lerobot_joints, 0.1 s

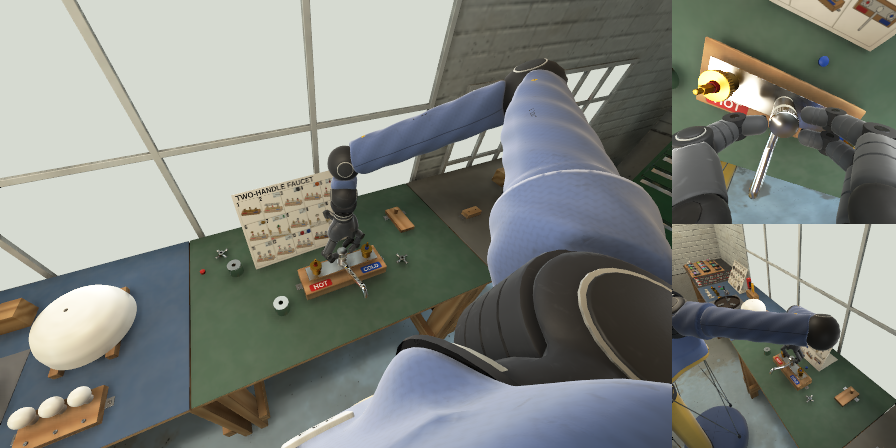R joints 99 62 -123 121 -66 -9 -132, 578 -393 122, 0 1 -100, 14 -99 -1, 37, tips 0 -31 159, 15 29 161, -15 29 160. Torso joints 878. Base. Camera 123 -55 846, 58 -40 -71, -57 -82 0
{"j1.pos": 98.7, "j2.pos": 62.0, "j3.pos": -122.7, "j4.pos": 121.3, "j5.pos": -66.2, "j6.pos": -9.2, "j7.pos": -131.5, "grip.pos": 24, "thumb_x.pos": 0.0, "thumb_y.pos": -30.6, "thumb_z.pos": 158.6, "index_x.pos": 15.2, "index_y.pos": 28.7, "index_z.pos": 160.5, "middle_x.pos": -15.2, "middle_y.pos": 28.9, "middle_z.pos": 159.8, "t1.pos": 878.2, "forward.pos": 0.0, "left.pos": 0.0, "turn_left.pos": 0.0}

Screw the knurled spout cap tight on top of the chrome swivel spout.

{"j1.pos": 98.7, "j2.pos": 62.0, "j3.pos": -122.6, "j4.pos": 121.4, "j5.pos": -66.2, "j6.pos": -9.2, "j7.pos": -132.1, "grip.pos": 25, "thumb_x.pos": 0.0, "thumb_y.pos": -30.4, "thumb_z.pos": 158.5, "index_x.pos": 15.2, "index_y.pos": 28.8, "index_z.pos": 160.4, "middle_x.pos": -15.2, "middle_y.pos": 29.0, "middle_z.pos": 159.7, "t1.pos": 878.2, "forward.pos": 0.0, "left.pos": 0.0, "turn_left.pos": 0.0}
